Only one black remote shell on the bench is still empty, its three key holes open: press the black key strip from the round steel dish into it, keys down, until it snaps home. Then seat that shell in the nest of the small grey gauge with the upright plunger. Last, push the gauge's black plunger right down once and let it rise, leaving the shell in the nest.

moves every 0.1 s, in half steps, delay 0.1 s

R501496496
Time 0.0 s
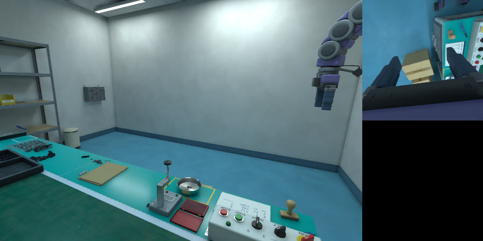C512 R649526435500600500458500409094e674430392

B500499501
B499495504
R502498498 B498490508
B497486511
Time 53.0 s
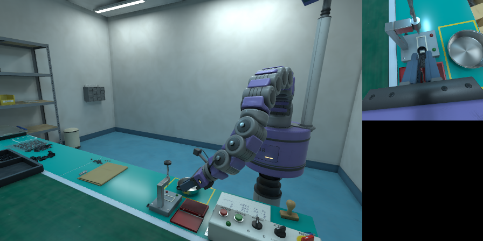C512 R501608413433565535546499589015e569516410

R444542528
R440532528498500502500
R456528524
R478522515
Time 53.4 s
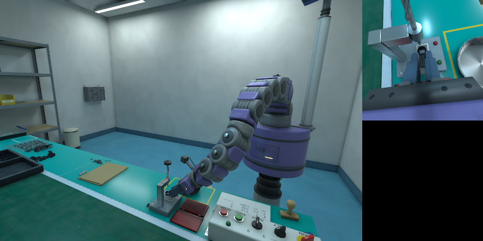C512 R490617418433565535546500589015e562526414

R491512507500500500500
R497506506
hold
hold
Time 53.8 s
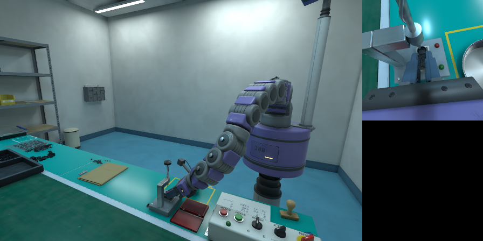C512 R488620419433565535546499589015e561529414

hold
hold
hold
R502498500
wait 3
R501498504
R501500504
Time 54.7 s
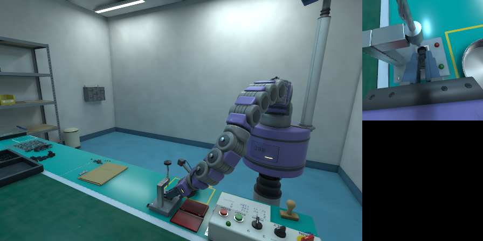C512 R489620419433565535546499589015e561529414

R502502502
R500502502
R500502502
R502502502
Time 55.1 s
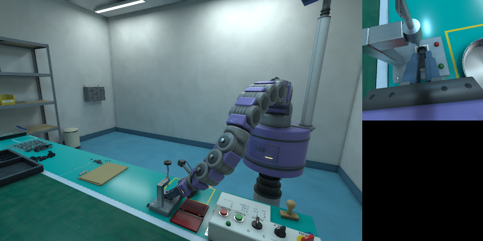C512 R489621419433565535546499589015e561530414

R502500502
hold
hold
R502498502500500500510
R502498502500500500508
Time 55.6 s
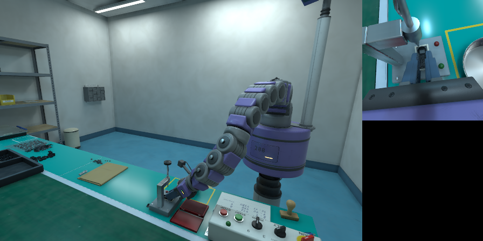C512 R489621419433565535546499589015e562530413

hold
hold
hold
hold
R515480496
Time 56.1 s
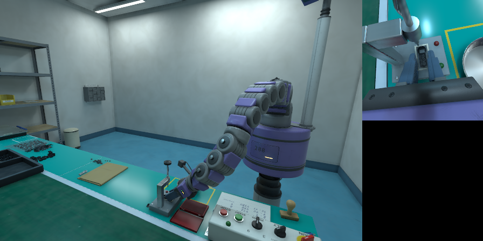C512 R489621419433565535546499589023e562530413

R530458488498500500494
R547434478
R552420477497500495500
R532410486494500485494
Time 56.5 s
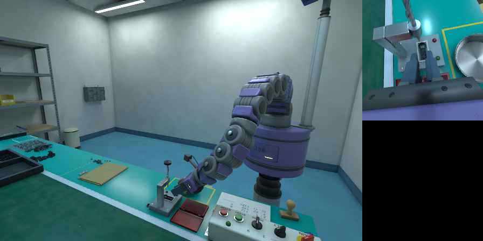C512 R498609415434567534545500589017e566516412

R505400497487500474500
R489398507484500470497
R484398512484500468500
R480398511484500468497
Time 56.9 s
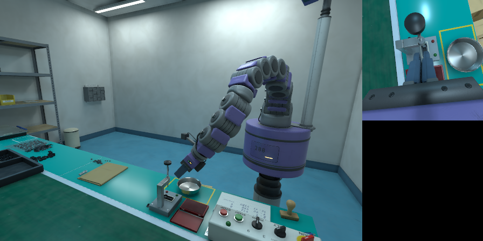C512 R497588415449582526545500589007e561492425

R474406515482502467500
R454432526483502465500
R436466536485500466500e430506537
R448502523489498476500e439526518
